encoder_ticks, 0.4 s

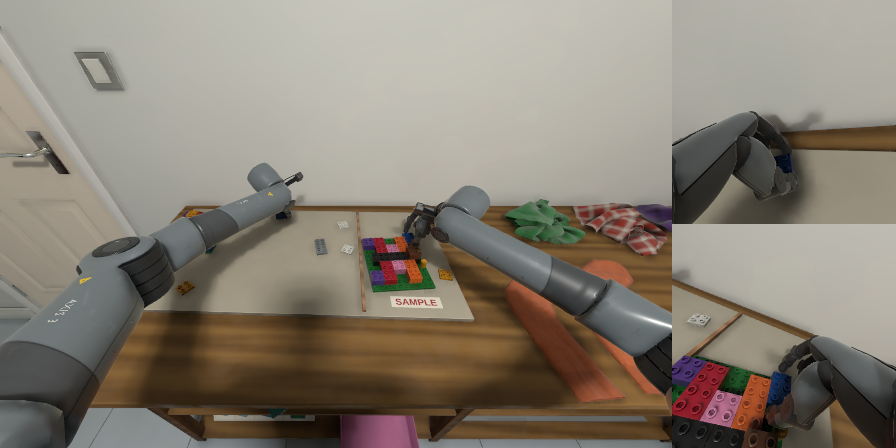R joints 48 58 -48 98 53 -58 59, 685 -195 43, 1 28 -96, 100 -8 -1, 33, tips 17 12 123, 27 80 125, 6 44 75, -13 40 66. L joints 70 39 -67 56 50 -55 79, 817 214 35, 14 -24 -96, -85 -52 1, 15, tips 16 -24 123, 25 -66 125, 6 -44 73, -13 -40 65. Torso joints 537. Base. Head 3 38. Camera 137 4 505, 79 4 -61, 5 -100 0
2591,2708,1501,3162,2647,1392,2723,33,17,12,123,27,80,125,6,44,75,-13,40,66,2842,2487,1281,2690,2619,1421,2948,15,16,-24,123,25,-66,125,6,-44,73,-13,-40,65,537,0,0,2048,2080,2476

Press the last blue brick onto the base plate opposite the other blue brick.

2610,2719,1518,3174,2672,1362,2718,33,17,12,123,26,81,125,6,44,75,-13,40,66,2842,2487,1281,2690,2619,1421,2948,0,18,-36,121,24,-55,122,6,-44,68,-13,-40,60,537,0,0,2048,2080,2476
